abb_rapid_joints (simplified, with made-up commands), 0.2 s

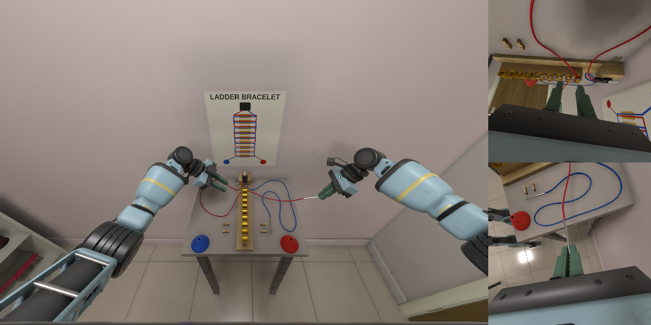R joints 73 47 -60 71 94 -79 -69, 547 -311 105, 1 46 -89, 100 -9 -3, 3. L joints 64 10 -26 56 69 -86 98, 594 83 109, 0 -70 -71, 99 -12 12, 25. Torso joints 488. Base. Head 0 40. Camera 137 0 621, 77 0 -64, 0 -100 0
T_ROB_R: MoveAbsJ [72.6,46.9,-60.0,70.8,94.4,-79.3,-69.0], v10, fine, tool0;
T_ROB_R: g_MoveTo 3.4;
T_ROB_L: MoveAbsJ [63.5,10.3,-26.2,56.4,69.3,-86.2,97.9], v10, fine, tool0;
T_ROB_L: g_MoveTo 25.5;
Set_torso [487.8];
Set_base [0.0,0.0,0.0];
Set_head [0.0,40.1];

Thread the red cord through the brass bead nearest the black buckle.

T_ROB_R: MoveAbsJ [72.9,53.3,-59.4,73.7,93.0,-83.1,-69.4], v400, fine, tool0;
T_ROB_R: g_MoveTo 0.4;
T_ROB_L: MoveAbsJ [63.6,10.3,-26.2,56.4,69.2,-86.2,97.9], v10, fine, tool0;
